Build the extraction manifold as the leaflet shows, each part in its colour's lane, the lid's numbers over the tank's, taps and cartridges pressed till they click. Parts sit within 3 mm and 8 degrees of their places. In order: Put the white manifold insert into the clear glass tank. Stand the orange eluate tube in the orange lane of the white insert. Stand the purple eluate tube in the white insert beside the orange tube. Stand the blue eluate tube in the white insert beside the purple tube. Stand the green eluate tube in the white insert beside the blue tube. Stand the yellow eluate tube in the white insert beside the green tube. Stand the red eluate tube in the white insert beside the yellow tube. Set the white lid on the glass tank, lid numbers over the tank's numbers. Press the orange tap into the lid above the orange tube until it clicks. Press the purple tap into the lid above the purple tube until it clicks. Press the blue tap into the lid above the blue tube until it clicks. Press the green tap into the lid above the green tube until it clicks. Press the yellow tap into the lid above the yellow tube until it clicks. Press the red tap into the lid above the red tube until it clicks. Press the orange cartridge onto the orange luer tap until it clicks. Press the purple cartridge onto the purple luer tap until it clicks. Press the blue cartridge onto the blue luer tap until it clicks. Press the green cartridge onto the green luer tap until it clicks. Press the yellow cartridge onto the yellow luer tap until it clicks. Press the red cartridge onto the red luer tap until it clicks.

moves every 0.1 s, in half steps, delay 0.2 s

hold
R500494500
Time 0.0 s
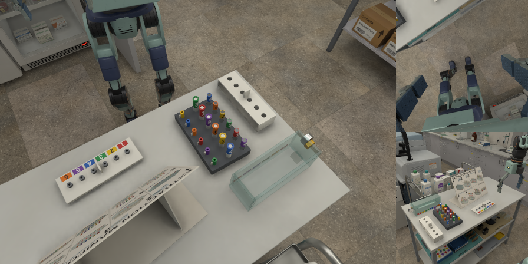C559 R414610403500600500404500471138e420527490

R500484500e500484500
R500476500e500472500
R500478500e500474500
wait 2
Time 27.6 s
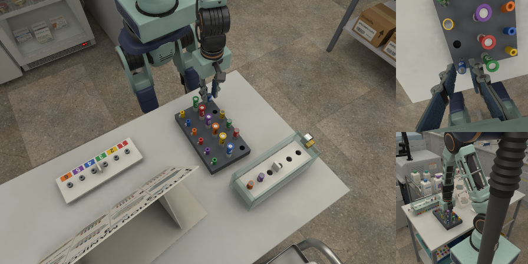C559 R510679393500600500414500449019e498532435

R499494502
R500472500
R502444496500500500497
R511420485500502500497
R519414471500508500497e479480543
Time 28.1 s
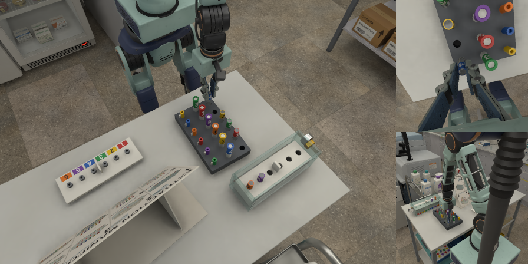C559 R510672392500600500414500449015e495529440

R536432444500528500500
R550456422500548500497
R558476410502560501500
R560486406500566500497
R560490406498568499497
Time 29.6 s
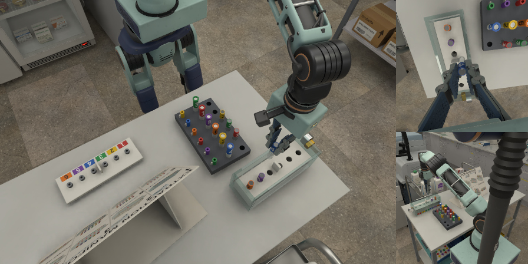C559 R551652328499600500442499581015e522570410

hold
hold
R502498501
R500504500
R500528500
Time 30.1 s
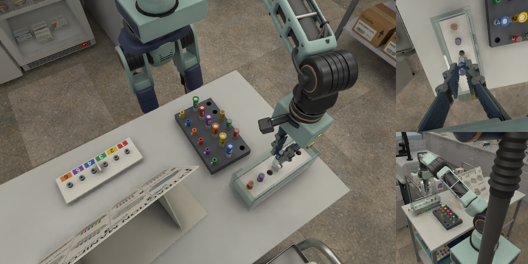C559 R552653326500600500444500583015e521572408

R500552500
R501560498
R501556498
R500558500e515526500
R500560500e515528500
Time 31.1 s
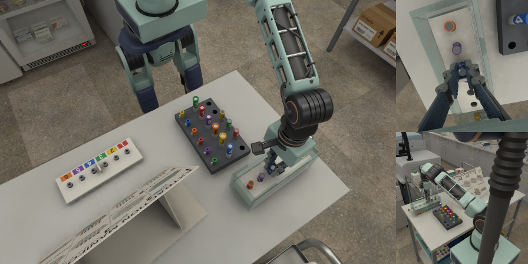C559 R552677326500600500444500583015e525582406

hold
R500500500500500500513
hold
hold
hold
R500484500
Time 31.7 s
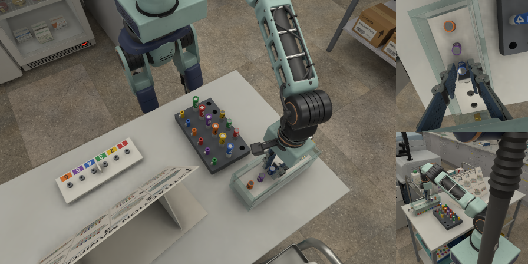C559 R553677326500600500444500583028e525582406

R500456500
R493436510500494500500
R481436527500480500500
R468456547500460500500
R455484565499434502500
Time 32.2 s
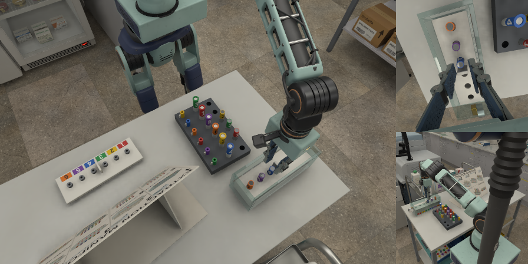C559 R551667328500600500441500580028e524577408

R451502575499418502500
R454508574502414501500
R453510571501412503500e468438536
R453508571501412503500e466444533
R451508575502412501500e457446531
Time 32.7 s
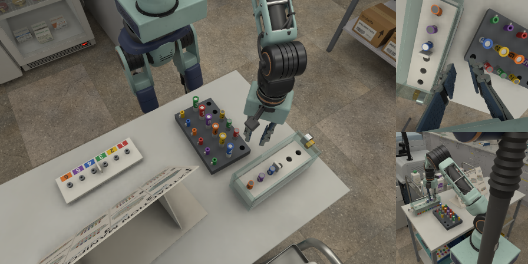C559 R540664346501600499403501525028e519555421

R449510576502416501500e452448529
R455512567501432503500
R469516545501458503500
R484516526502480501500
R493510510
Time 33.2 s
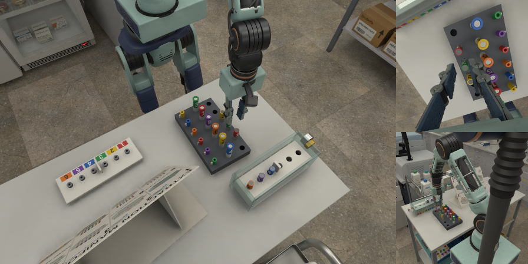C559 R527667365500600498411499454028e507540429

hold
R501500498502500501500
hold
hold
hold
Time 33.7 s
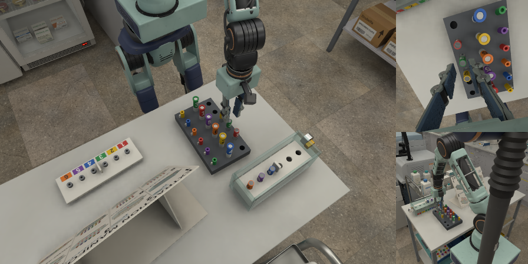C559 R526668367500600500414500449028e506539429

R497520501
R496540500
R497548501
R500540500500500500484
R500524500
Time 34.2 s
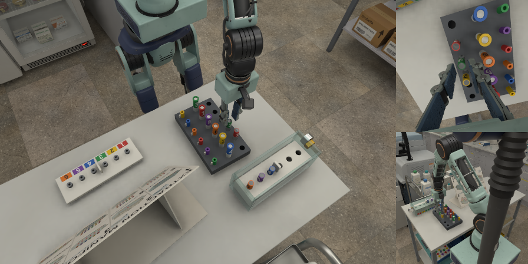C559 R525675367500600500414500449028e508542426

hold
hold
R499494502
R500474500
R500448500500500500496
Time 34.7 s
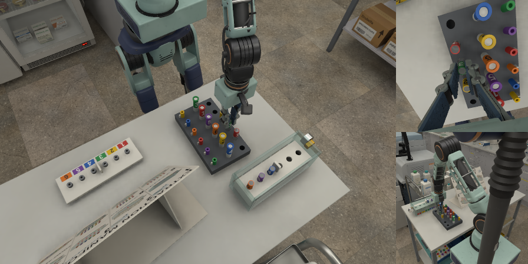C559 R525678367500600500414500449015e508543425

R504424495
R511412490500506500500
R530428472500528500500
R548452451500554500500
R559476441502570501500
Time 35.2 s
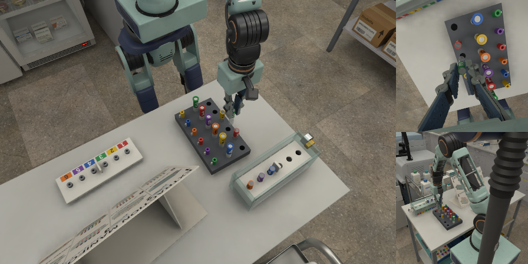C559 R528659364500600499409500457014e505537432

R562486440500578500500
R558488443498580499500e553550480
R556488444498582499500e549554478
R558488443499582497500e543558473
R557488440499582497500
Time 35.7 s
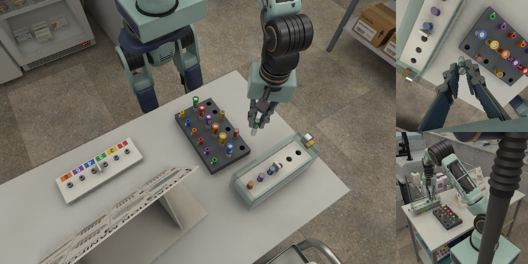C559 R542654350499600500402499521014e516547427

R560488439498578499500
R557490440498568499500
R543500458498546499500
R524508476499524497500
R512506488
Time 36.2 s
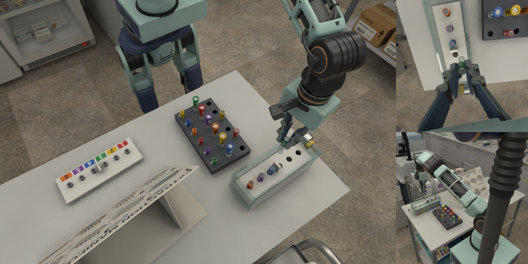C559 R559652333499600500440499580014e525570414

R502502495498502499500
R500500500
hold
R500504500
R501528498
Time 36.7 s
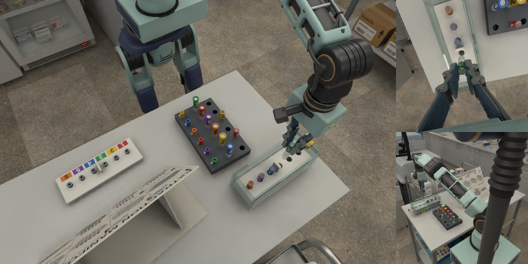C559 R560652332500600499444501583014e525571413

R501552498
R501560498
R503556499
R502558501
R500558500
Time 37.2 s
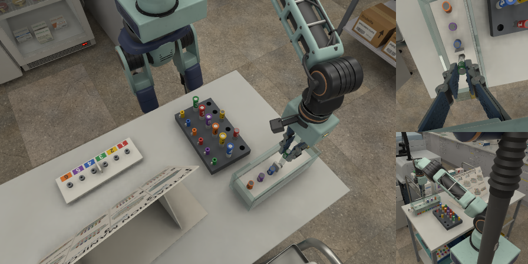C559 R560665331500600500444500583014e527576411

R500550500
R500538500
R500522500
hold
hold
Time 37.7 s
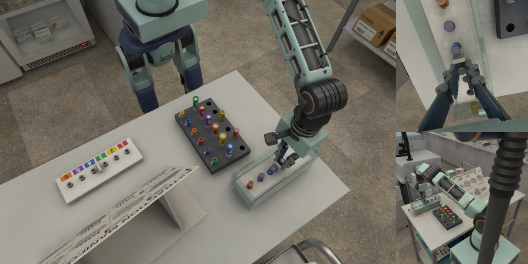C559 R560677331500600499444500583014e528581410

hold
hold
hold
R500500500500500500513
hold
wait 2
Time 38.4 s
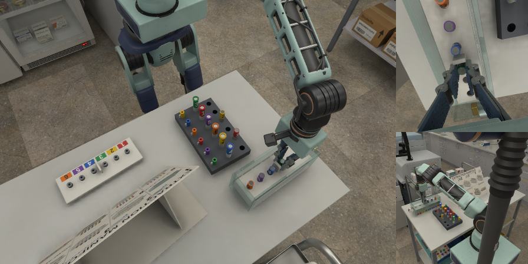C559 R560677331500600499444500583016e528581410

R500486500
R499462502
R493442510500496500500
R480432524500490500500
R462442540500474500500e493426545
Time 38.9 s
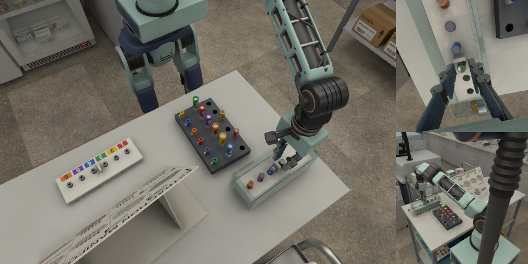C559 R560673331500600499444501583028e528579411

R446468557500448500500
R437492566502430501500
R436504570502422501500
R437510568501422503500
R437512568501420503500
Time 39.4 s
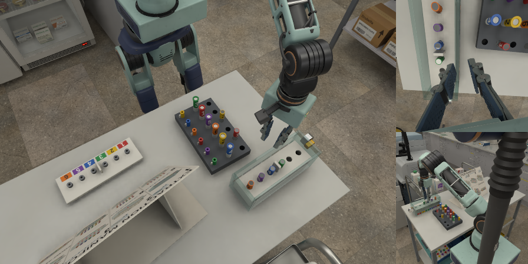C559 R547661346501600499414501551028e521554424

R437512566501422503500
R435512567501422503500
R434512569502426501500
R437510568502436501500
R448514558502450501500
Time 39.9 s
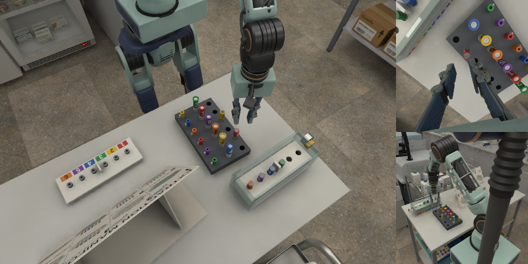C559 R530665365501600499402500479028e507538432

R468518536502472501500
R484516517501488503500
hold
hold
hold
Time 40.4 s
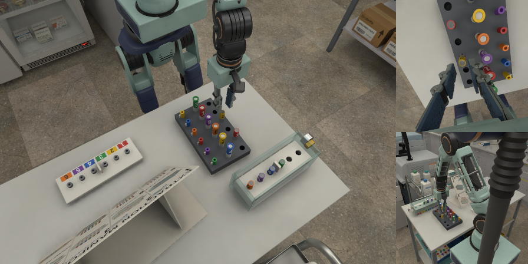C559 R520668375501600499414500449028e501534434

R500522500
R500542500
R501548498
R501540498501500498484
R500524500
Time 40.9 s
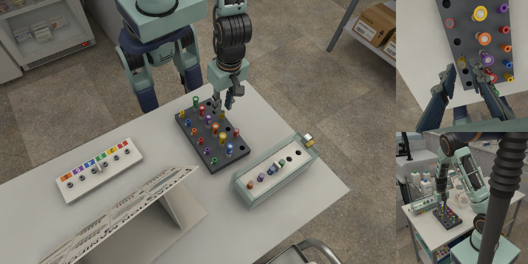C559 R520674375500600500414500449028e504538430

hold
hold
R502494501
R500474500
R501448498500502500500e492478532
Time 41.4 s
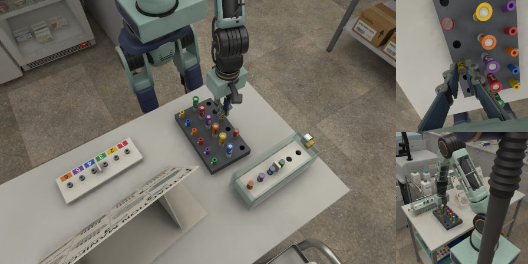C559 R520679375501600500414501449015e504539428

R513430490500508500500e493478536
R529424480502516501500
R551442459501536503500
R569464443499558502500
R581478437500574500500
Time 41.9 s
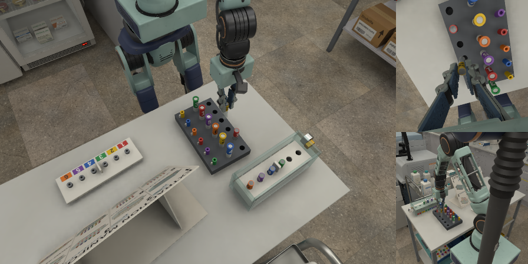C559 R524663372501600500409501458015e504535435

R581480436500580500500
R576482438498580499500
R575482440498580499500
R579480437498582499500
R579482437498578499500
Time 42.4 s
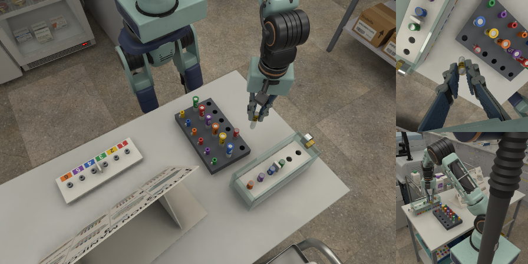C559 R546656355499600501404499528015e520550428

R577482436498570499500
R570484442499558497500
R552494458497540497500
R529506476497520497500
R510506492498506499500
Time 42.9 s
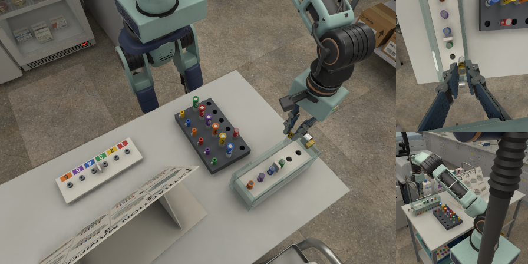C559 R564652340499600501436499577015e527567418

R503502497500502500500
hold
hold
R501528498
R501554498
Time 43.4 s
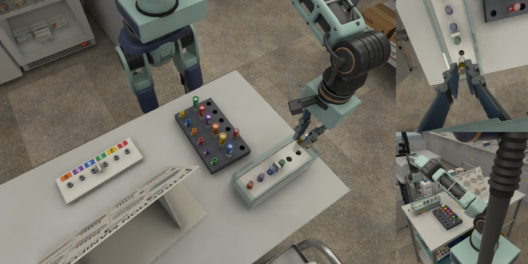C559 R568653337500600500444500583015e528573414

R501562498
R500556500
R500556500e513522501
R500560500e513526501
R501552498
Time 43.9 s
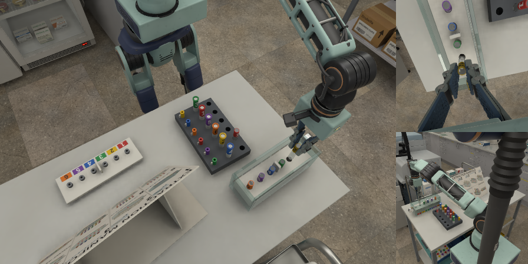C559 R568666337500600500444500583015e530579413

R501538498
R500518500
R500506500
R500500500
hold
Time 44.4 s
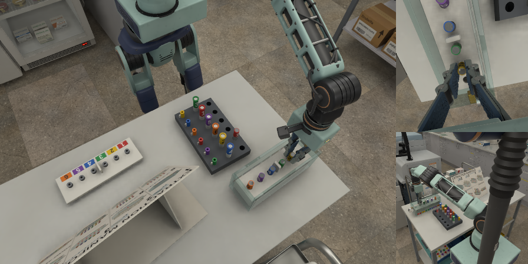C559 R568677337500600500444500583015e531583413

hold
hold
R500498500500500500513
hold
R500500500
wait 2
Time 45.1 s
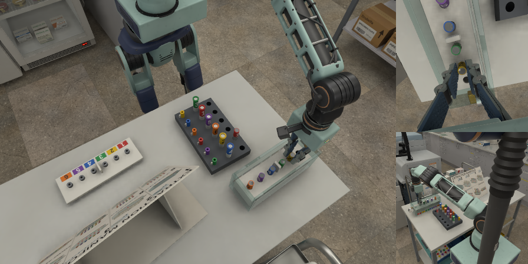C559 R568677337500600500444500583028e531582413

hold
R500484500
R500458500
R489440506498492499500
R471440516500480500500
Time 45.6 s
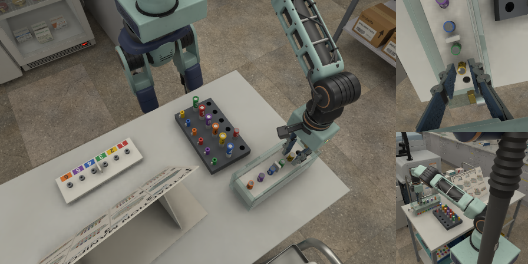C559 R568676337500600500444500583028e531582413

R455456528500458500500
R441484535500434500500
R432500540500418500500
R433506538500414500500
R435508537501414503500e465448515
